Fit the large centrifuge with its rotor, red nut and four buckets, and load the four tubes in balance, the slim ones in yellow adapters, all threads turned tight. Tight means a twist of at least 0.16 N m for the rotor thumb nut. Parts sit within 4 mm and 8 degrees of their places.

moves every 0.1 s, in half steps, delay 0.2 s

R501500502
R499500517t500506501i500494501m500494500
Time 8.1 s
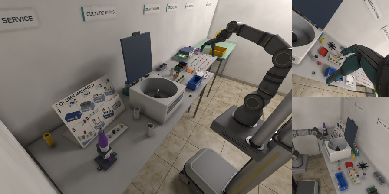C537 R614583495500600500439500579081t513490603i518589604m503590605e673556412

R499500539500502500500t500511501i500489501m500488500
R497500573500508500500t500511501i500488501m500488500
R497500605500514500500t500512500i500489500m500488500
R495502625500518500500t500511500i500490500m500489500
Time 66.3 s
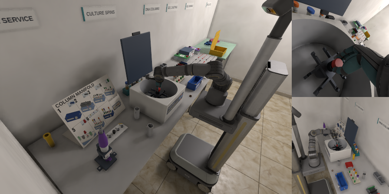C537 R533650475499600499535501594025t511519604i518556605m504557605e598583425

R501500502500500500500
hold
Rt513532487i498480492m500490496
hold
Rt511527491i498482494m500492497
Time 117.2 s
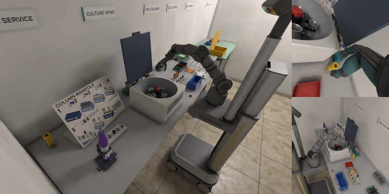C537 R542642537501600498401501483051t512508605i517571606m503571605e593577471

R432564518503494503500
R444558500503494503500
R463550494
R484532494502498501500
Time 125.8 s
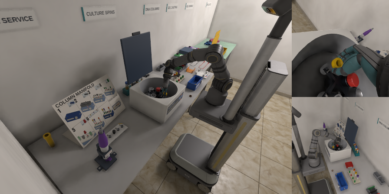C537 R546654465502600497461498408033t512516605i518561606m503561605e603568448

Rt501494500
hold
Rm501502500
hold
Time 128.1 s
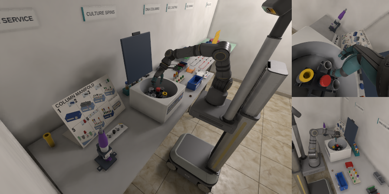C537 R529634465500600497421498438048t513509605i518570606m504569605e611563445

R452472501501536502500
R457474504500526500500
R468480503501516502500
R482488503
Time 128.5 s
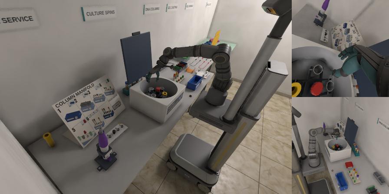C537 R519628465500600497407499463048t513509605i518570606m504569605e609566441

hold
hold
R501500502
hold
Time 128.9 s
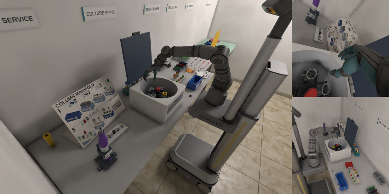C537 R515625465499600498405498470048t513509605i518570606m504569605e607567440

R501496502
R501482502e498484499
R501462502e499466498
R501444502e499450498
R501438502e500446500
R501438502e501446502
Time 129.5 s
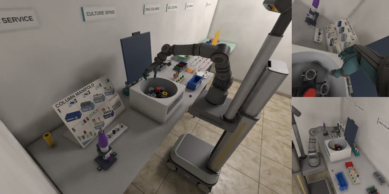C537 R515622465499600498405498470048t513509605i518570606m504569605e607565439

R501446502e500448500
R501464502e498454499
hold
hold
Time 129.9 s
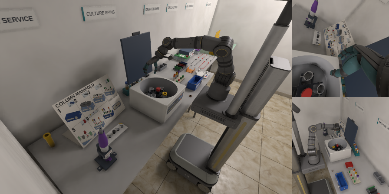C537 R515611465499600498405498470048t513509605i518570606m504569605e607555440

R501500504
hold
hold
hold
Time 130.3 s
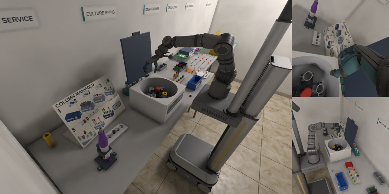C537 R515610465499600498405498470048t513509605i518570606m504569605e607552439

B500501500
R501498502 B500506500
B500514500
B500523500
B499531500
B499539500
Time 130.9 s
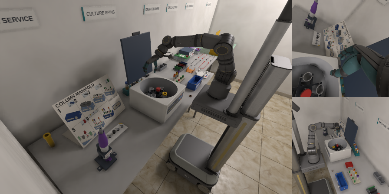C537 R514610464498600498405498470048t513509605i518570606m504569605e606552438

B499546501
B500553501
B500558500
B500564500
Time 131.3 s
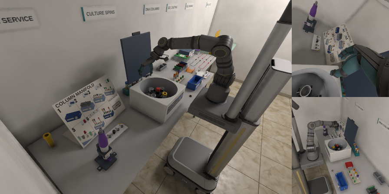C537 R505610452498600498405498470048t513509605i518570606m504569605e597552426

B499568500
B499572501
B499575501
B499577501
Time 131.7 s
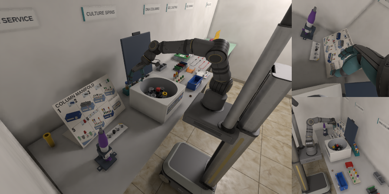C537 R493610434499600498405498470048t513509605i518570606m504569605e583552405

B499578500
B499578500
B499577500
B499575501
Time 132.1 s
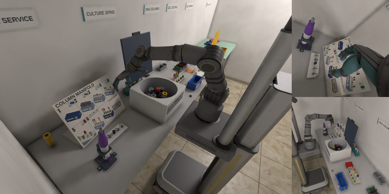C537 R475610409499600498405498470048t513509605i518570606m504569605e566552380

B499573501
B500569501
B500565500
B499559500
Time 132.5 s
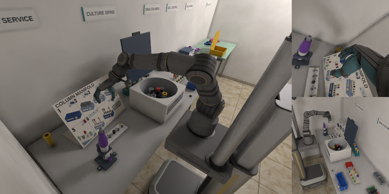C537 R456610381499600498405498469048t513509605i518570606m504569605e548552355

B499554500
B499547500
B500540500
B500532500
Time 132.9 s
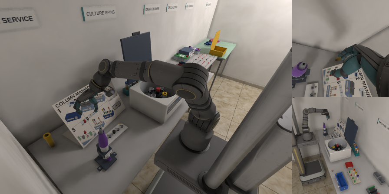C537 R443610363499600498405498469048t513509605i518570606m504569605e534552335

B500525501
B500517501
hold
hold
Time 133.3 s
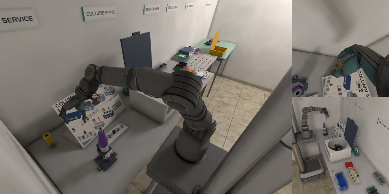C537 R434610349499600498405498469048t513509605i518570606m504569605e526552324

hold
hold
hold
hold
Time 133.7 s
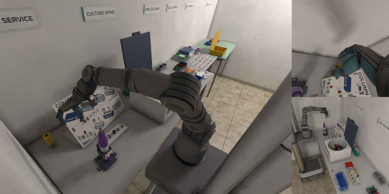C537 R433610348499600498405498469048t513509605i518570606m504569605e525552322

hold
hold
B506500500
B520499499
B536499499
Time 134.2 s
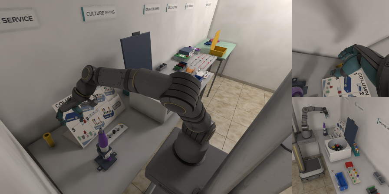C537 R433610348499600498405498469048t513509605i518570606m504569605e525552322

B550498498
B558498498
B560497498
B555498498
